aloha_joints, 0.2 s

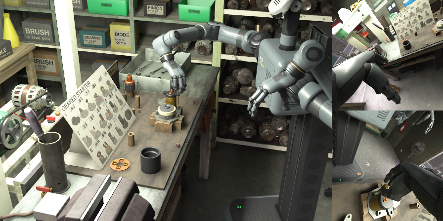R joints 60 71 -47 108 127 -83 -68, 481 -152 967, -1 5 -100, -46 89 5, 18, tips 17 29 123, 25 64 124, 6 64 125, -13 40 66. L joints -40 65 101 139 114 -107 23, 249 422 1176, 0 1 -100, -100 0 0, 96, tips 17 13 122, 29 -106 123, 6 -107 125, -18 -107 121. Torso joints 590. Base. Camera 677 1584 1848, -7 -87 -49, -100 8 -1
[-0.690, 1.142, 1.754, 2.433, 1.984, -1.862, 0.402, 1.00, 0.017, 0.013, 0.122, 0.029, -0.106, 0.123, 0.006, -0.107, 0.125, -0.018, -0.107, 0.121, 1.050, 1.241, -0.819, 1.893, 2.219, -1.448, -1.179, 0.19, 0.017, 0.029, 0.123, 0.025, 0.064, 0.124, 0.006, 0.064, 0.125, -0.013, 0.040, 0.066, 0.590, 0.000, 0.000, 0.000]

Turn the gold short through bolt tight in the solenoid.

[-0.689, 1.141, 1.756, 2.435, 1.985, -1.863, 0.403, 1.00, 0.017, 0.013, 0.122, 0.029, -0.106, 0.123, 0.006, -0.107, 0.125, -0.018, -0.107, 0.121, 1.087, 1.147, -0.830, 1.806, 2.220, -1.618, -1.335, 0.19, 0.016, 0.030, 0.123, 0.025, 0.064, 0.124, 0.006, 0.064, 0.125, -0.013, 0.040, 0.067, 0.590, 0.000, 0.000, 0.000]
